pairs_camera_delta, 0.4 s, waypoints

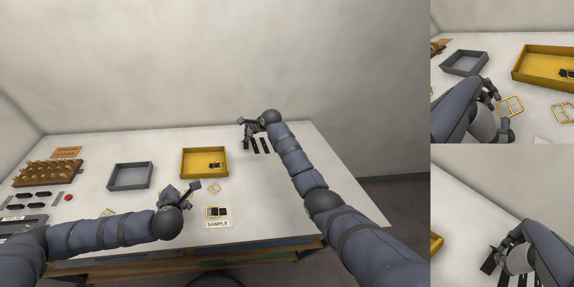R 151 -23 802, -11 71 70, -9 -71 70, 0, tips 16 40 123, 17 55 124, 7 45 63, -10 43 56, -22 41 51. L -117 200 611, 30 41 86, 71 51 -49, 21, tips 18 -22 107, 17 -71 108, 6 -44 66, -10 -41 60, -21 -40 54. Base. Head 0 46. Camera 620, 0 -69 -72

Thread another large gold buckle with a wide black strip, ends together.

R: position x=-13 y=-41 z=-63 rotation rx=+4.3 ry=-8.3 rz=-9.0 thumb thumb_x=+0 thumb_y=+6 thumb_z=-2 index index_x=+1 index_y=-6 index_z=-2 middle middle_x=+0 middle_y=+0 middle_z=+0 ring ring_x=+0 ring_y=-1 ring_z=+1 little little_x=+0 little_y=+0 little_z=+0 | L: position x=+3 y=-58 z=-26 rotation rx=+0.0 ry=+6.8 rz=+6.4 grip=-4 thumb thumb_x=+0 thumb_y=-2 thumb_z=-1 index index_x=+0 index_y=+4 index_z=-1 middle middle_x=+0 middle_y=+0 middle_z=-1 ring ring_x=+0 ring_y=+0 ring_z=+0 little little_x=+0 little_y=+0 little_z=-1 | base forward=+0 left=+0 turn_left=+0.0
